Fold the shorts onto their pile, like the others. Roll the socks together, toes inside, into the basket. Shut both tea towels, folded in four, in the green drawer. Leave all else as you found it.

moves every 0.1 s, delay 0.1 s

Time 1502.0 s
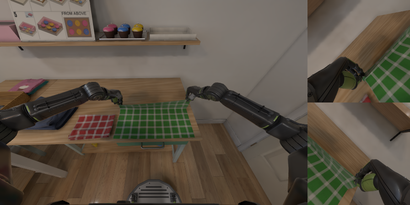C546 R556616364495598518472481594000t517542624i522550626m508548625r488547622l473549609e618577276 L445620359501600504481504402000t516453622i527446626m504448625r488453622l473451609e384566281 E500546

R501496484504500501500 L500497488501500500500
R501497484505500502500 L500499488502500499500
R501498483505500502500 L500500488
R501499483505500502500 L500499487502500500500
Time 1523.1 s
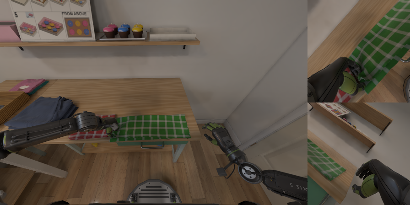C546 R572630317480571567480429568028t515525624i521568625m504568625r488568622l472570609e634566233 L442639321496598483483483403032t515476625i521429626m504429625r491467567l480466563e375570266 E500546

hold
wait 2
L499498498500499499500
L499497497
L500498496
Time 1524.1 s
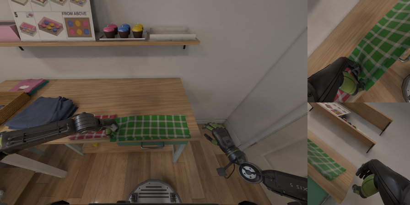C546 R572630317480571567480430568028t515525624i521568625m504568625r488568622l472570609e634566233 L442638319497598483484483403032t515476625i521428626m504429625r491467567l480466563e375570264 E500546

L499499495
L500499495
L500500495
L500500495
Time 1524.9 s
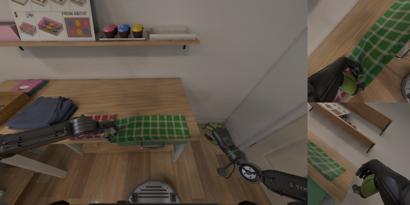C546 R572630317480571567480430568028t515525624i521568625m504568625r488568622l472570609e634566233 L442638315497598483484483403032t515476625i521428626m504429625r491467567l480466563e373569262 E500546

L499499496
hold
hold
L500499499
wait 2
L500497499
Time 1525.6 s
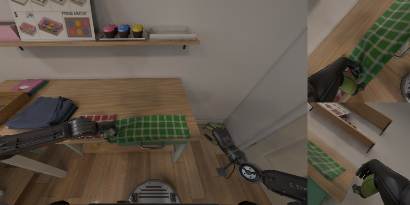C546 R572630317480571567480430568028t515525624i521568625m504568625r488568622l472570609e634566233 L441638314497598483484483403032t515476625i521428626m504429625r491467567l480466563e373569261 E500546

L500495500
L500494500
L500494500500501500500
L500494499
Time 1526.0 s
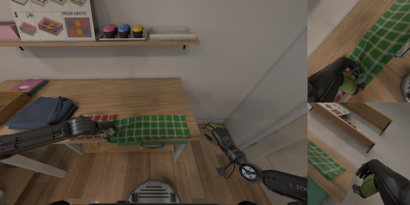C546 R572630317480571567480429568028t515525624i521568625m504568625r488568622l472570609e634566233 L441637314497598483484483403032t515476625i521428626m504429625r491467567l480466563e373569261 E500546

L500494499
L499496497
L499498494
L499500493
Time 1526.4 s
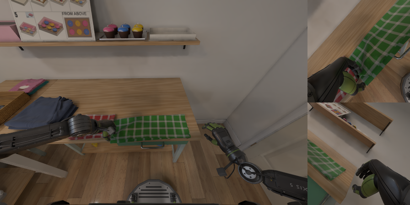C546 R572630317480571567480430568028t515525624i521568625m504568625r488568622l472570609e634566233 L441635314497598483483483403032t515476625i521428626m504429625r491467567l480466563e373568261 E500546

L498500493
L499502495
L500505496
L500507497
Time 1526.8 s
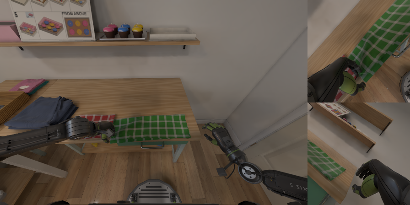C546 R572630317480571567480429568028t515525624i521568625m504568625r488568622l472570609e634566233 L441635311497598483483483403032t515476625i521428626m504429625r491467567l480466563e372568259 E500546

L500507498
L500504499
hold
hold
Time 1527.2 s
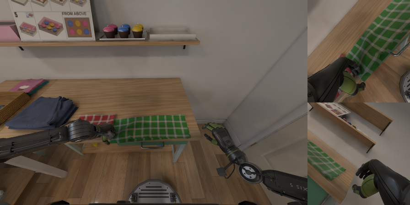C546 R572630317480571567480429568028t515525624i521568625m504568625r488568622l472570609e634566233 L441638310497598483483482403032t515476625i521428626m504429625r491467567l480466563e372569259 E500546

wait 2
L500501500
hold
L499502499
L499502499
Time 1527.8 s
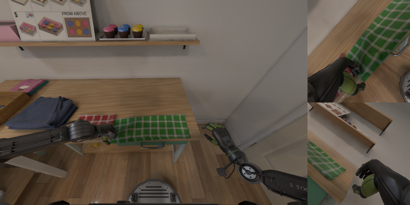C546 R572630317480571567480429568028t515525624i521568625m504568625r488568622l472570609e634566233 L441638311497598483483483403032t515476625i521428626m504429625r491467567l480466563e372569259 E500546

hold
L500502499500500500500
hold
hold
L499501498
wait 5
L500496499
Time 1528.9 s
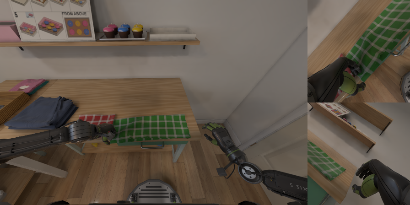C546 R572630317480571567480429568028t515525624i521568625m504568625r488568622l472570609e634566233 L441639311497599484483483403031t515476625i521429626m504430625r491467567l480466563e372569259 E500546

L500493499
L499490499
L499489500
L497488502499500500500
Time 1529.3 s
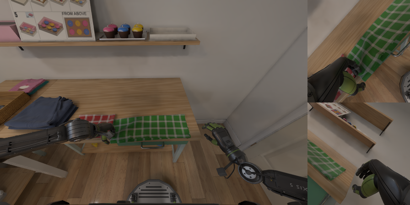C546 R572630317480571567480430568028t515525624i521568625m504568625r488568622l472570609e634566233 L441636310497599483483483403032t515476625i521429626m504429625r491467567l480466563e372568258 E500546

L494488504
L492487505
L492487505
L492487505
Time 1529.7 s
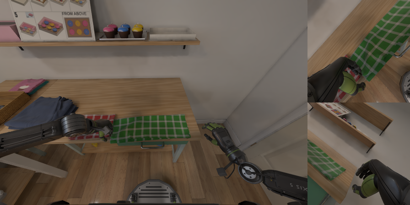C546 R572630317480571567480429568028t515525624i521568625m504568625r488568622l472570609e634566233 L438630313497598482483482403032t515476625i521429626m504429625r491467567l480466563e371565257 E500546

L492487505
L492487505
L493488505
L496493503
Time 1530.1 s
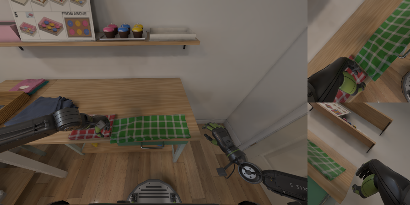C546 R572630317480571567480429568028t515525624i521568625m504568625r488568622l472570609e634566233 L435625315497598482483482403032t515476625i521429626m504429625r491467567l480466563e370563256 E500546

hold
L500499499
hold
R499499498m500501500r500501500l500501500
R494500490501501500500
R489502482
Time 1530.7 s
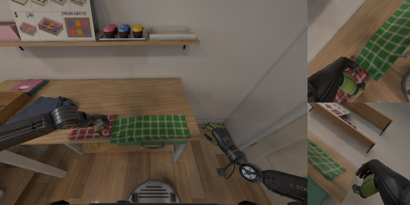C546 R572630316480571568480429568028t515525624i521568625m504568625r488568622l472571609e634566233 L435624315497598482483482403032t515476625i521429626m504429625r491467567l480466563e370563255 E500546

R486503479502502501500
R485502478502502501500
R485502478502502500500
R485503479502502500500
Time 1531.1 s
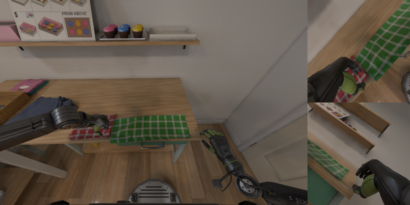C546 R565632306481569570483427566028t515525624i521568625m504569625r488569622l472571609e633571230 L435624315497598482483482403032t515476625i521429626m504429625r491467567l480466563e370563255 E500546

R479506483503502501500
R473509487504502501500
R469511489504503501500
R469511489504503501500
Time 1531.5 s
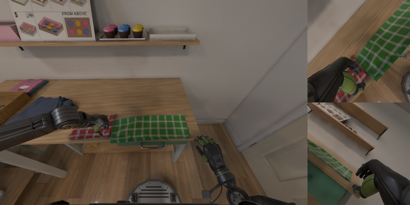C546 R556635301483565574485424563028t515525624i521568625m504569625r488569622l472571609e630581226 L435624315497598482483482403032t515476625i521429626m504429625r491467567l480466563e370563255 E500546

R469511489504503501500
R470511489505503501500
R470513491506503501500
R470515494506503501500
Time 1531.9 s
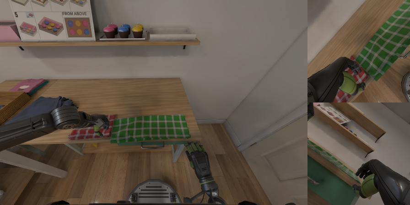C546 R543639297486559579489420558028t515525624i521568625m504569625r488569622l472571609e619599219 L435624315497598482483482403032t515476625i521429626m504429625r491467567l480466563e370563255 E500546

R470516495506503501500
R470516495507503501500
R470516495507503501500
R470516496506503501500
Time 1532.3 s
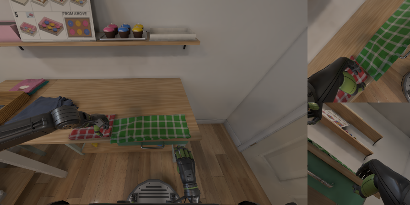C546 R528647294490550586494413549028t515525624i521568625m504569625r488569622l472571609e601617215 L435624315497598482483482403032t515476625i521429626m504429625r491467567l480466563e370563255 E500546

R470516495506503501500
R470515496507503501500
R469515500506503501500
R468515504505502501500
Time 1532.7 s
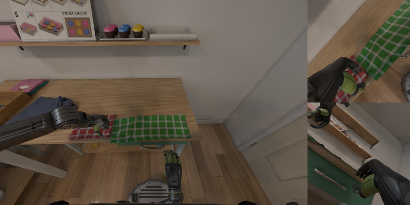C546 R516653293493541591497409541028t515525624i521568625m504569625r488569622l472571609e588624215 L435624315497598482483482403032t515476625i521429626m504429625r491467567l480466563e371563255 E500546

R468515506505502501500
R468515506505502500500
R468515506505502500500
R470514507504502500500
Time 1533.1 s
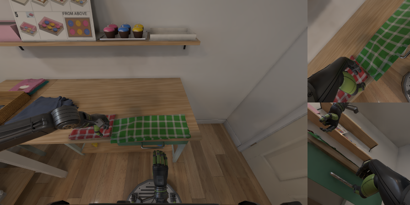C546 R502659296496534594498406534028t515525624i521568625m504569625r488569622l472571609e571631220 L435624315497598482483482403032t515476625i521429626m504429625r491467567l480466563e371563255 E500546

R482511512502502500500
R494508517
R501504513
hold
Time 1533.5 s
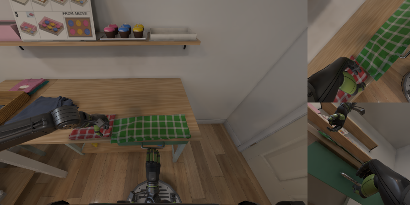C546 R496664302499530595499405530028t515525624i521568625m504569625r488569622l472571609e558633226 L435624315497598482483482403032t515476625i521429626m504429625r491467567l480466563e371563255 E500546

hold
hold
hold
hold
R501500501
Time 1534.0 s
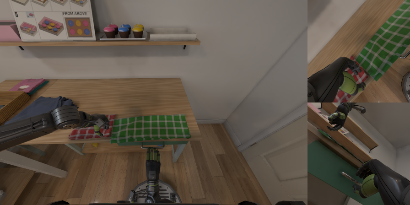C546 R496664302499531595499405531028t515525624i521568625m504569625r488569622l472571609e558633227 L435624315497598482483482403032t515476625i521429626m504429625r491467567l480466563e371563255 E500546

R501500503
R501500505
R501500505
R501501505
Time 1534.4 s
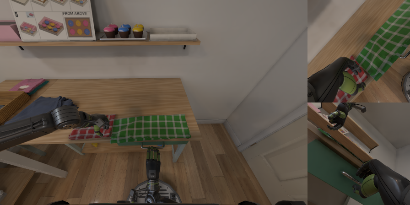C546 R496664303499531595499405531028t515525624i521568625m504569625r488569622l472571609e558633227 L435624315497598482483482403032t515476625i521429626m504429625r491467567l480466563e371563255 E500546

R500501505
R500500506
R501500506
R501500505
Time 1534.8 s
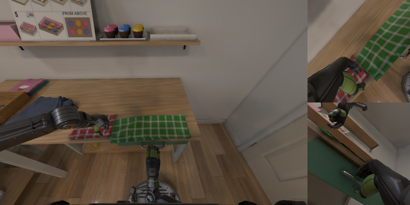C546 R496665306499531595499405531028t515525624i521568625m504569625r488569622l472571609e557633229 L435624315497598482483482403032t515476625i521429626m504429625r491467567l480466563e371563255 E500546

R501500505
R501501505
R501501505
R501500505
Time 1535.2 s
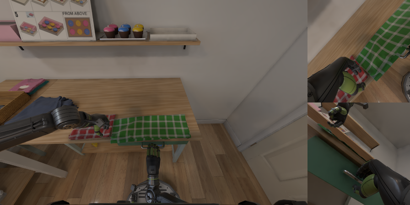C546 R496665308499531595499405531028t515525624i521568625m504569625r488569622l472571609e556633231 L435624315497598482483482403032t515476625i521429626m504429625r491467567l480466563e371563255 E500546

R501500506
R501500505
hold
hold
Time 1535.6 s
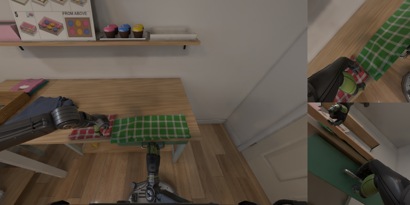C546 R496665310499531595499405531028t515525624i521568625m504569625r488569622l472571609e556633232 L435624315497598482483482403032t515476625i521429626m504429625r491467567l480466563e371563255 E500546

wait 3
R501500500
hold
hold
R501499499t500501500i500499500m500499500r500498500l500499500
Rt500505500i500495500m500495500r500494500l500495500
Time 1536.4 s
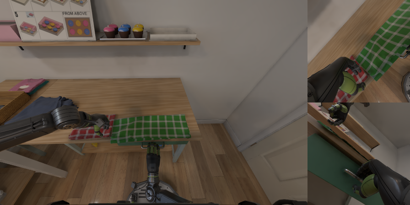C546 R496666311499531595499405531028t515525624i521568625m504569625r488569622l472571609e556633232 L435624315497598482483482403032t515476625i521429626m504429625r491467567l480466563e371563255 E500546

Ri500495500
Rt500504500i500495500m500495500r500494500l500495500
Rt500504500i500495500m500495500r500494500l500496500
Ri500495500m500495500r500494500l500496500
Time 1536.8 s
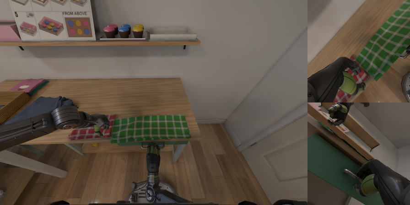C546 R496666310499531595499405531016t515531624i521561626m504562625r488561622l472564609e556633232 L435624315497598482483482403032t515476625i521429626m504429625r491467567l480466563e371563255 E500546

Rt500504500i500494500m500495500r500494500l500496500
Rt500504500i500494500m500495500r500494500l500496500
Rt500504500i500494500m500495500r500494499l500496500
Rt500504500i500494500m500495500l500496500
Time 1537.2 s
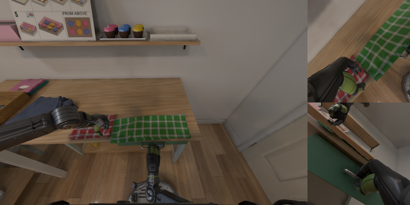C546 R496666310499531595499405531005t515535624i521555626m504556625r488554622l472560609e556633232 L435624315497598482483482403032t515476625i521429626m504429625r491467567l480466563e371563255 E500546

Rt500504500m500495500r500498500l500496500
Rt500505500i500498499r500499500l500496500
Rt500505500r500501500l501500500
Rt500504498i500495498m500499499r500499500l501500500
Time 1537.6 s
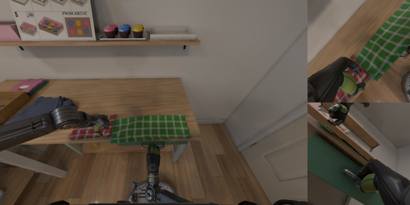C546 R496665311499531595499405531000t515539625i521552626m504551625r488551622l472556609e556633232 L435624315497598482483482403032t515476625i521429626m504429625r491467567l480466563e371563255 E500546

Rt501508497i499492498m500498499r500498499l501499500
Rt501513495i499490497m500497499
Ri499490496m500498499r500498499
Rt501513495i499488495m501498499l500498499
Ri499489496
hold
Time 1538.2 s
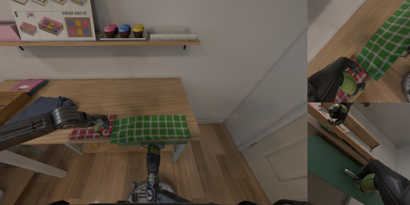C546 R496666311499531595499405531000t515541624i521551626m504548624r487551621l472557609e556633232 L435624315497598482483482403032t515476625i521429626m504429625r491467567l480466563e371563255 E500546

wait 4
R501500498t502516494i498486495m500498499l500499500
R501500496t502520491i498484493m500497498r501498499
R501500493t502521491
R501500491l500498500
R500500489m500497499
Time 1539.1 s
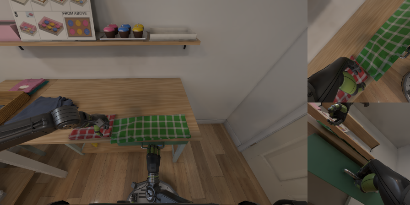C546 R496666310499531595499405531000t516541624i525551626m505547623r488550621l472557609e556633232 L435624315497598482483482403032t515476625i521429626m504429625r491467567l480466563e371563255 E500546

R500500487l500497499
R500500486i494485494l500496499
R500500486
R500500486i494483493
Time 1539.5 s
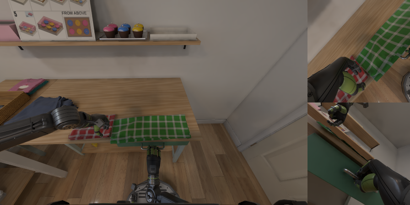C546 R496665308499531595499405531000t517541624i526551626m504547624r488550621l472556609e556633230 L435624315497598482483482403032t515476625i521429626m504429625r491467567l480466563e371563254 E500546

R500500486500499500500
R500500486
R501500487i502484493l502496499
R502500486
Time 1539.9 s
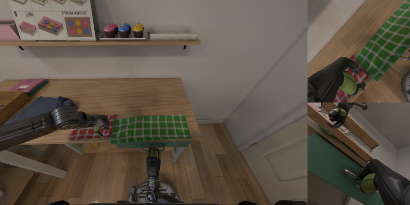C546 R496665305499531595499405531000t515541624i516552626m504547624r488550621l471556610e557633229 L435624315497598482483482403032t515476625i521429626m504429625r491467567l480466563e371563254 E500546

R501500486
R500500486
R500500487
R500500487
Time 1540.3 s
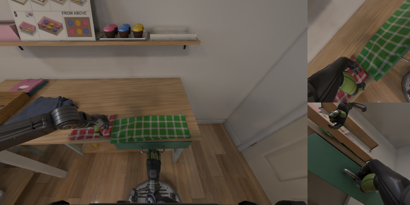C546 R496665303499531595499405531000t516541624i523550625m504547624r488551621l472556610e557633227 L435624315497598482483482403032t515476625i521429626m504429625r491467567l480466563e371563255 E500546

hold
R500500491
hold
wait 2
B499500500
